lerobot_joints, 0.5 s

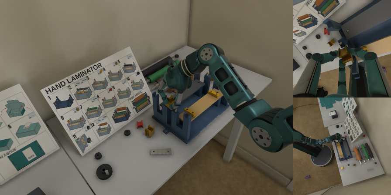R joints -32 19 98 37 -78 141, 429 332 162, 0 23 -97, -22 -95 -23, 25, tips 0 -17 153, 25 15 154, -15 8 152. Torso joints 738. Base. Camera -144 334 695, 74 11 -66, 9 -99 -7
{"j1.pos": -32.3, "j2.pos": 19.3, "j3.pos": 97.9, "j4.pos": 37.2, "j5.pos": -78.2, "j6.pos": 141.4, "grip.pos": 17, "thumb_x.pos": 0.0, "thumb_y.pos": -16.5, "thumb_z.pos": 152.6, "index_x.pos": 25.1, "index_y.pos": 14.5, "index_z.pos": 153.6, "middle_x.pos": -14.6, "middle_y.pos": 8.4, "middle_z.pos": 152.3, "t1.pos": 738.3, "forward.pos": 0.0, "left.pos": 0.0, "turn_left.pos": 0.0}

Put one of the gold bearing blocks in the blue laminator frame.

{"j1.pos": -32.6, "j2.pos": 18.6, "j3.pos": 97.7, "j4.pos": 37.1, "j5.pos": -77.2, "j6.pos": 141.0, "grip.pos": 7, "thumb_x.pos": 0.0, "thumb_y.pos": -12.4, "thumb_z.pos": 150.8, "index_x.pos": 5.6, "index_y.pos": 3.8, "index_z.pos": 144.8, "middle_x.pos": -10.3, "middle_y.pos": 5.6, "middle_z.pos": 150.0, "t1.pos": 738.4, "forward.pos": 0.1, "left.pos": 0.0, "turn_left.pos": 0.0}
